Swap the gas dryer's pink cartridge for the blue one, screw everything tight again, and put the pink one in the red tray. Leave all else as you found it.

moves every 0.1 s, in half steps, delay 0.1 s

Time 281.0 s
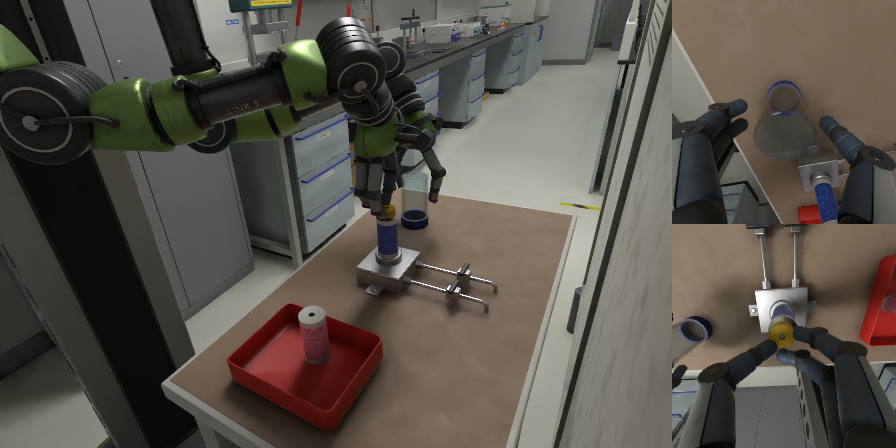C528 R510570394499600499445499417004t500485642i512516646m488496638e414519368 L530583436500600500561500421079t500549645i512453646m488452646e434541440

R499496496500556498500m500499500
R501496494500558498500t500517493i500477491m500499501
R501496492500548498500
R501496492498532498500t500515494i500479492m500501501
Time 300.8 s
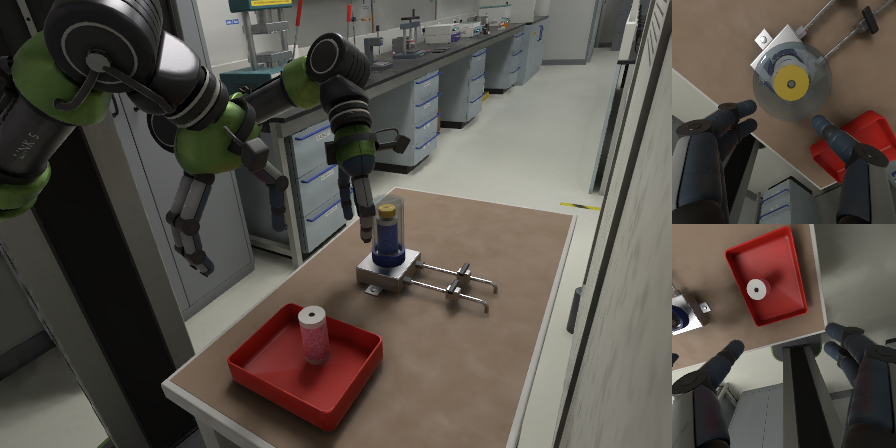C528 R466555350500600500429499429090t500446646i512553647m488553647e379538354 L502575388501600500517500401059t500538646i512462647m488462647e425541442

L627500503t500501500
L634498524i500506500
L598498551i500514500
L542498576i500507500m500513500
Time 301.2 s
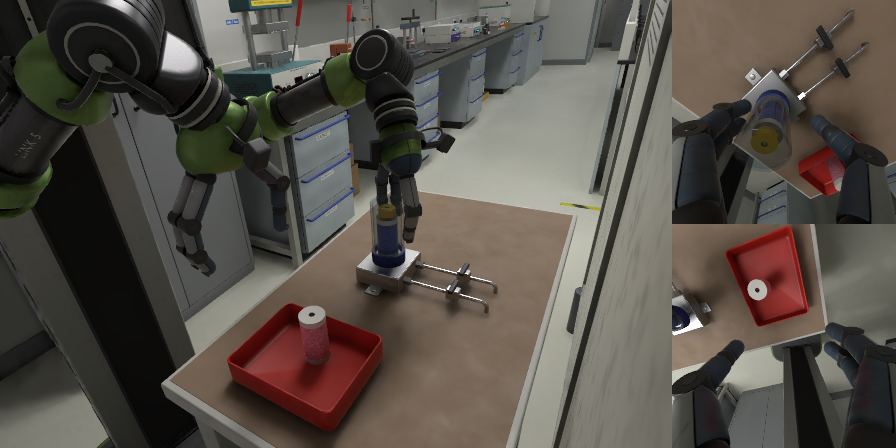C528 R466556350500600500429499429090t500446646i512553647m488553647e379538354 L522575391500600500518500402063t500539646i512461647m488457647e440541436

L465500564i500502500
L413496531m500502500
L415498485i500499500
L449498459m500499500
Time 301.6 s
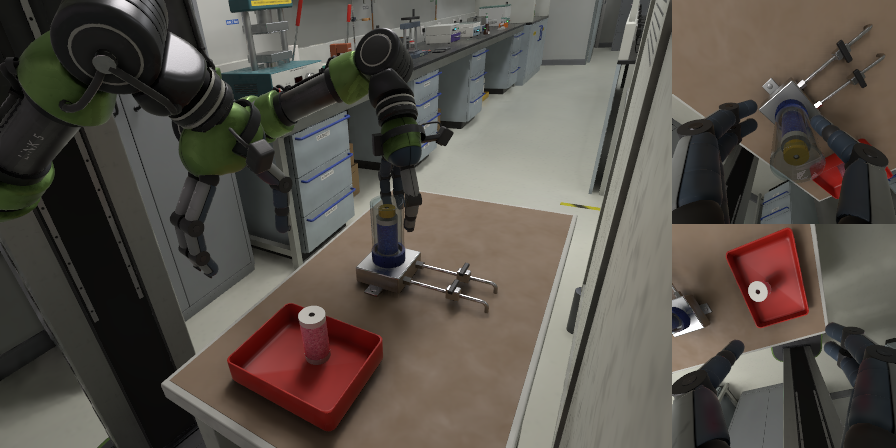C528 R467556350499600500429499429090t500446646i512553647m488553647e379538354 L515575398501600500518499402063t500543646i512463647m488463647e431541439

L475502460
Lt500495500
Lt500498500
hold
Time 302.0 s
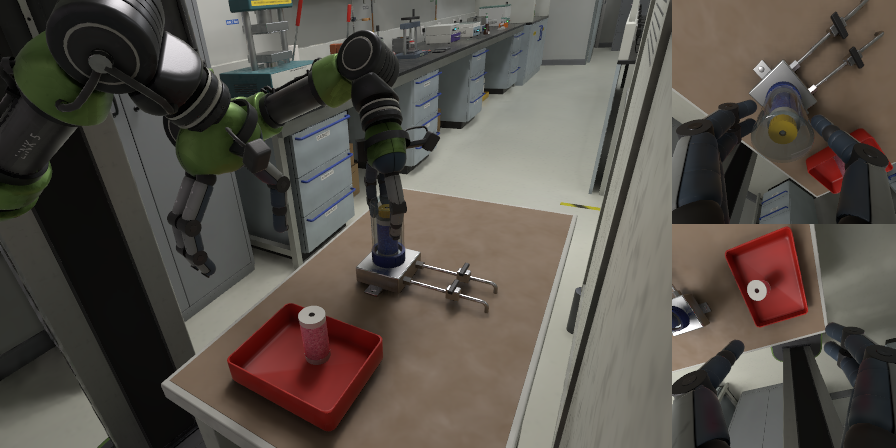C528 R466556350499600500429499429090t500446646i512553647m488553647e379538354 L512575393500600500517500401059t500539646i512462647m488462647e431541439

hold
hold
Lt500495500i500505500m500505500
L496496499
L498496500500502500500t500495500i500505500m500505500
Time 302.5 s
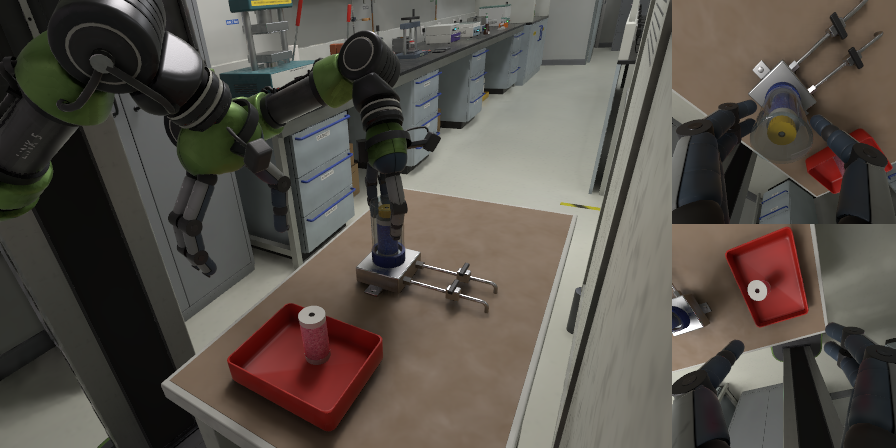C528 R466556350499600500429499429090t500446646i512553647m488553647e379538354 L512575393500600500517500401055t500536646i512464647m488464647e431541439

L498496500500504500500t500495500i500505500m500505500
L498498502500506500500t500495500i500505500m500506500
L498498500500512500500t500496499i500503499m500503499
L498498500500524500500t500485495i500511497m500512497
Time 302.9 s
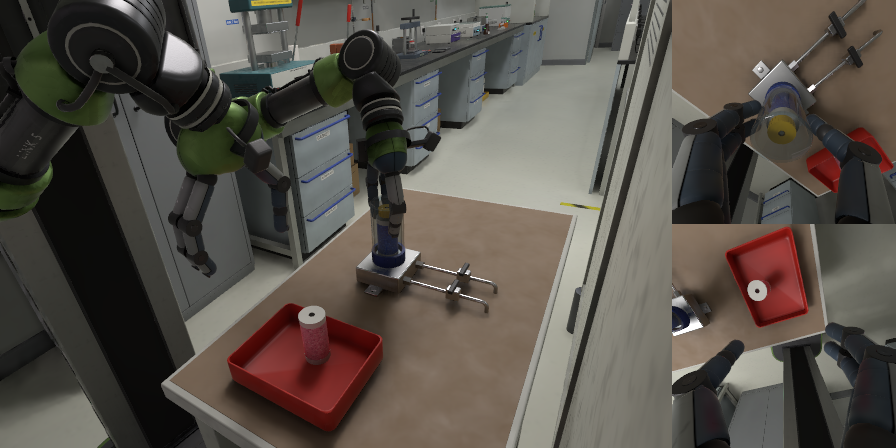C528 R467556350499600500429499429090t500446646i512553647m488553647e379538354 L512575393500600500515500401047t500532646i512468647m488468647e431541439

L498498500500536500500t500475491i500519495m500519495
L498498500500546500500t500474490i500521494m500521494
L498498502500550500500i500522494m500522494
L498496502498554500500t500476492i500521495
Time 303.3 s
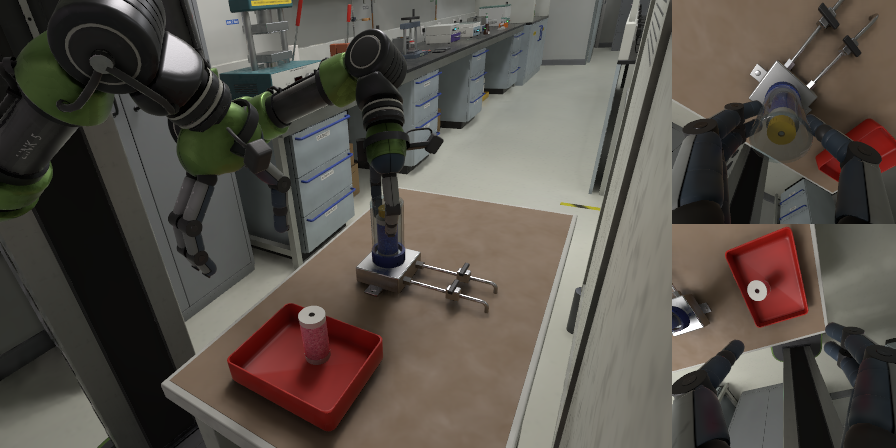C528 R467556350499600500429499429090t500446646i512553647m488553647e379538354 L512575392500600500496500400044t500529644i512469646m488469646e435541438

L498496502498552500500m500521494
L498496502498544500500t500477492i500520495
L498498500500494500500m500520495
L500498500m500519495
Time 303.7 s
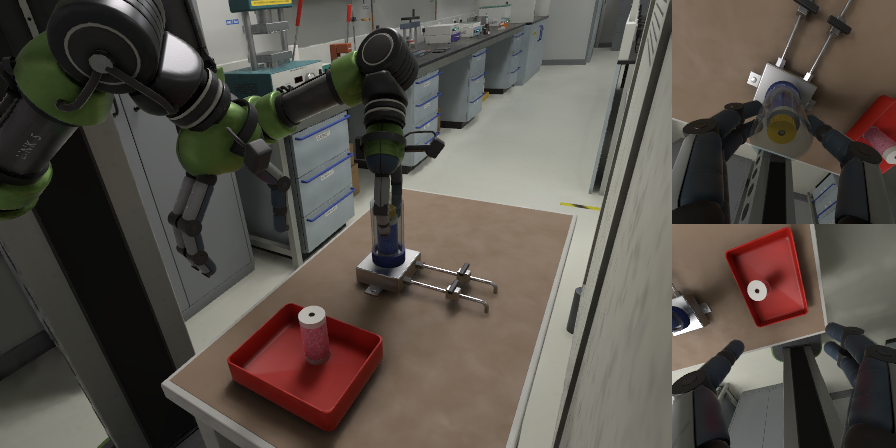C528 R466556350500600500429499429090t500446646i512553647m488553647e379538354 L512575393500600500473500404044t500530645i512469646m488470646e437541437

hold
hold
hold
Lt500482495i500515497m500514497
L500494500t500494499i500505499m500505499
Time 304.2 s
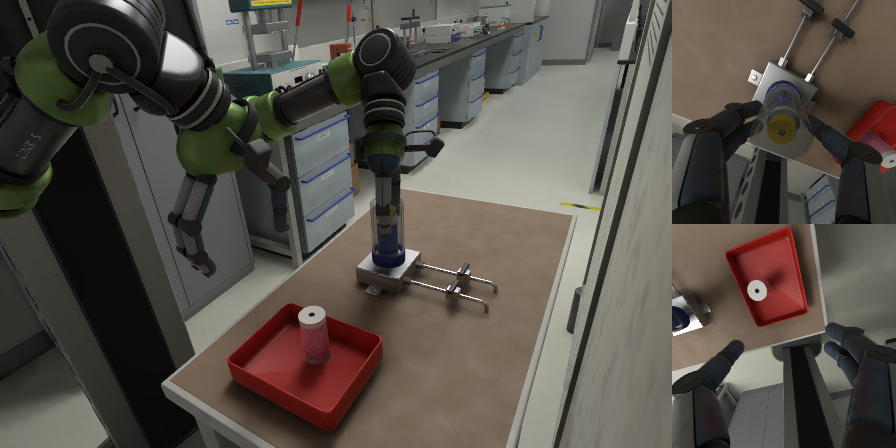C528 R466556350499600500429499429090t500446646i512553647m488553647e379538354 L512575393500600500482500402044t500530644i512469646m488469646e436541438

L500484500t500501500i500499500m500499500
L500470500t500502500i500498500m500498500
L500440500t500503500i500497500m500497500
L499418504500498500500t500504500i500496500m500497500
L508414517500490500500t500512500i500489500m500488500
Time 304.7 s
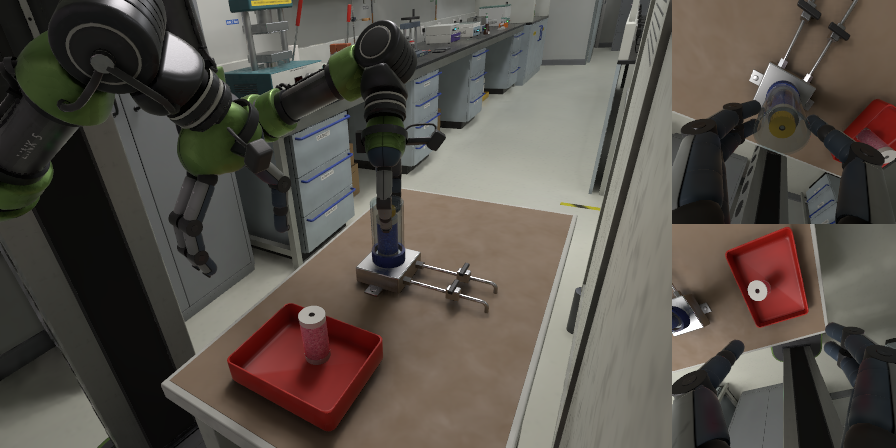C528 R467556350499600500429499429090t500446646i512553647m488553647e379538354 L512570393500600500482500402050t500534645i512466647m488466647e438541437

L520426535500478500500t500520501i500481500m500481500
L531450553500468500500t500525501i500476500m500475500
L542470566500460500500t500520500i500480500m500480500
L545484573500456500500
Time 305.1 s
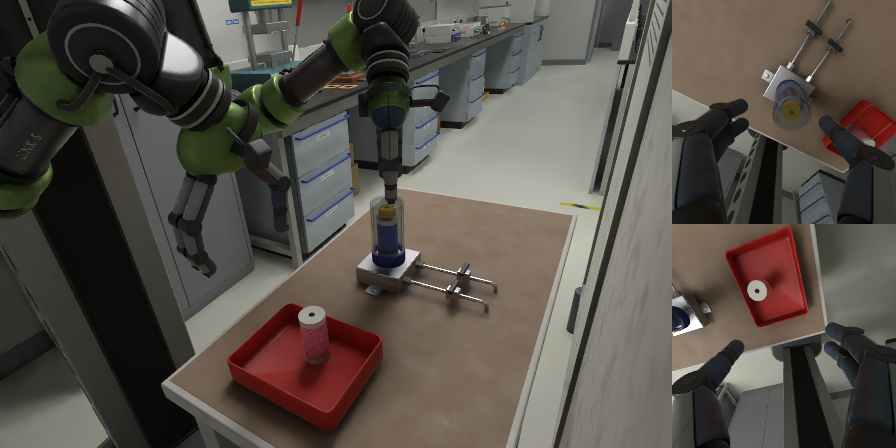C528 R466556350499600500429499429090t500446646i512553647m488553647e379538354 L516559398500600500494500400094t500556646i512445647m488445647e442540437

L549488575500452500500
L548488577500452498500
L548488577502452498500t500501500
L549490575502454498500
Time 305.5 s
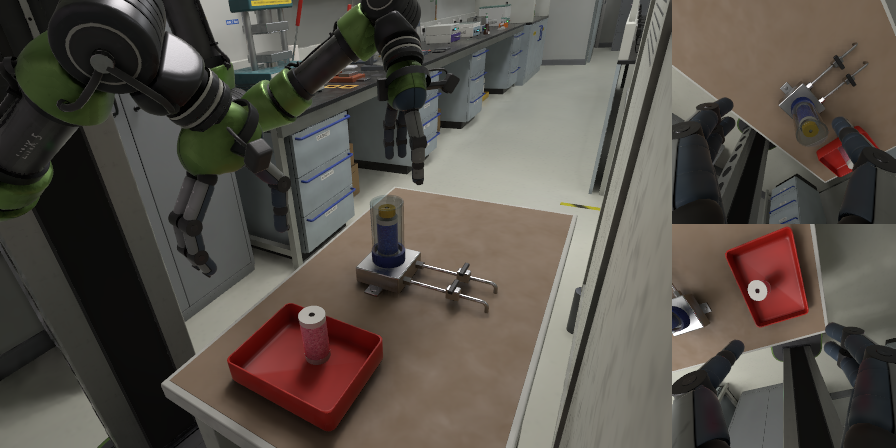C528 R467556350499600500429499429090t500446646i512553647m488553647e379538354 L524557410500600499520499402109t500564645i512437647m488437647e444540438

L547490575502454498500
L545490571500456500500
L540490566500460498500
L532490551500468498500
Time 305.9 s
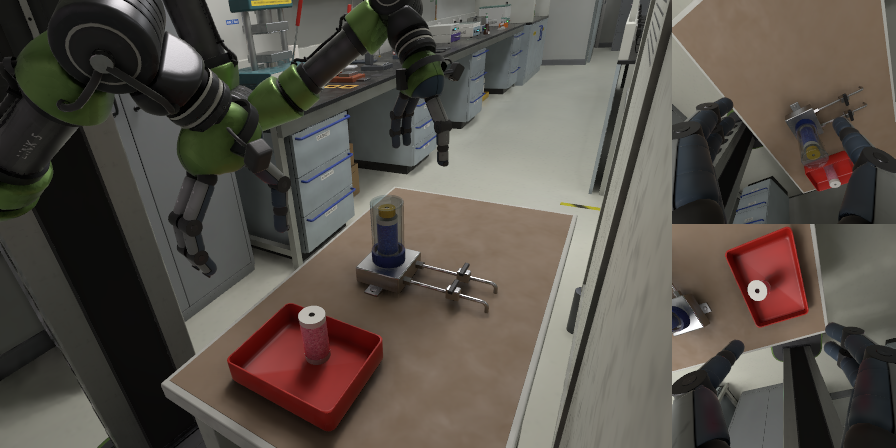C528 R467556350499600500429499429090t500446646i512553647m488553647e379538354 L532556422500600499544500410110t500564645i512437647m488437647e448539440

L520494535502478498500
L510496519
hold
L500498502500498500500
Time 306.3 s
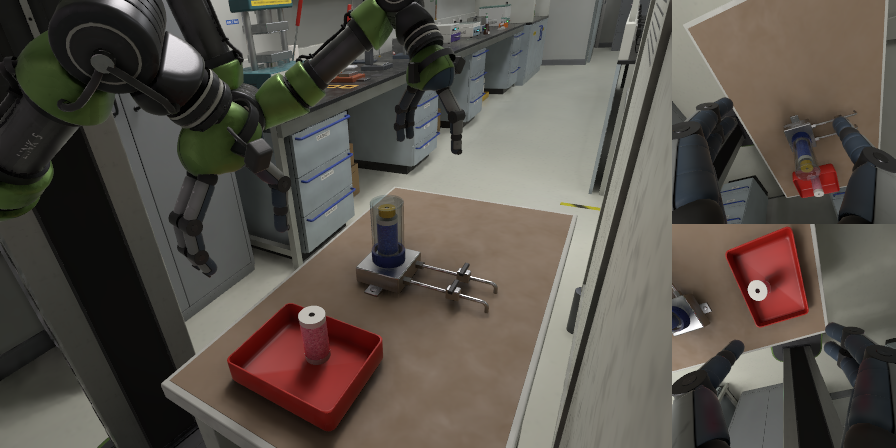C528 R467556350499600500429499429090t500446646i512553647m488553647e379538354 L536555428500600500554500416110t500564645i512437647m488437647e449539440

L498498500
hold
hold
hold
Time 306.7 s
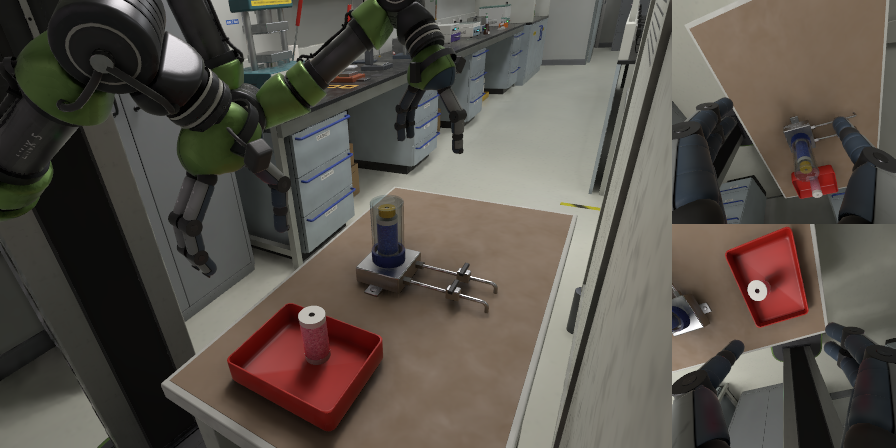C528 R467556350499600500429499429090t500446646i512553647m488553647e379538354 L536555428500600500555500416110t500564645i512437647m488437647e450539440

hold
hold
hold
hold
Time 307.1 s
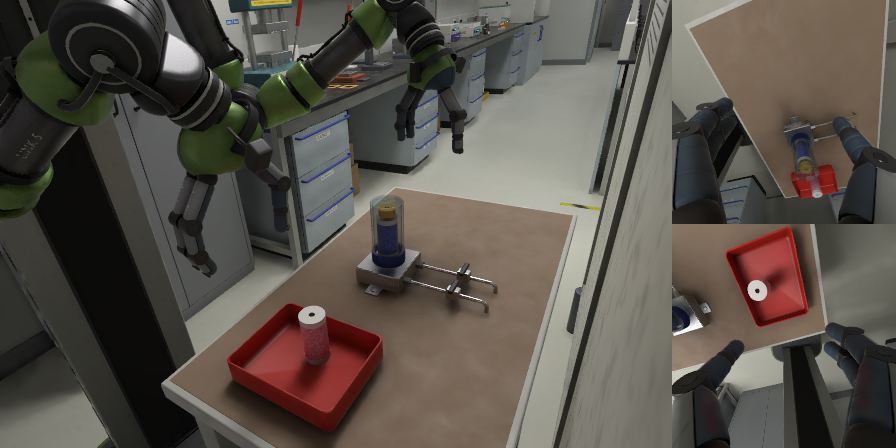C528 R467556350499600500429499429090t500446646i512553647m488553647e379538354 L536555428500600500555500416110t500564645i512437647m488437647e450539440

done
